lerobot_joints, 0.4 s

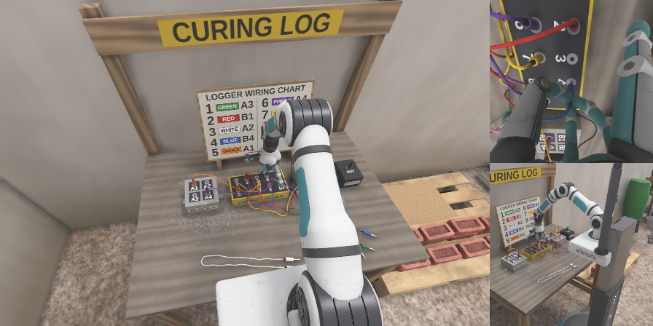R joints 5 60 79 -1 41 47, 679 -56 109, 0 -1 -100, 62 -79 1, 2, tips 0 -10 133, 108 -35 134, 5 6 134, -6 7 133, -107 -35 134. Torso joints 884. Base. Camera 20 173 976, 63 -12 -76, -18 -98 0
{"j1.pos": 5.1, "j2.pos": 60.1, "j3.pos": 79.2, "j4.pos": -0.7, "j5.pos": 40.5, "j6.pos": 47.4, "grip.pos": 1, "thumb_x.pos": 0.0, "thumb_y.pos": -10.0, "thumb_z.pos": 132.9, "index_x.pos": 107.8, "index_y.pos": -35.1, "index_z.pos": 133.8, "middle_x.pos": 5.1, "middle_y.pos": 5.6, "middle_z.pos": 133.7, "ring_x.pos": -5.6, "ring_y.pos": 7.1, "ring_z.pos": 133.3, "little_x.pos": -107.4, "little_y.pos": -34.8, "little_z.pos": 133.6, "t1.pos": 883.7, "forward.pos": 0.0, "left.pos": 0.0, "turn_left.pos": 0.0}

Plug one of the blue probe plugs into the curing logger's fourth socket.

{"j1.pos": 5.1, "j2.pos": 62.0, "j3.pos": 78.1, "j4.pos": -0.7, "j5.pos": 39.8, "j6.pos": 47.4, "grip.pos": 0, "thumb_x.pos": 0.0, "thumb_y.pos": 3.6, "thumb_z.pos": 121.2, "index_x.pos": 100.1, "index_y.pos": -32.6, "index_z.pos": 139.7, "middle_x.pos": -3.4, "middle_y.pos": -4.9, "middle_z.pos": 122.1, "ring_x.pos": 2.9, "ring_y.pos": -4.4, "ring_z.pos": 121.7, "little_x.pos": -98.2, "little_y.pos": -31.8, "little_z.pos": 140.4, "t1.pos": 883.5, "forward.pos": 0.1, "left.pos": 0.0, "turn_left.pos": 0.0}
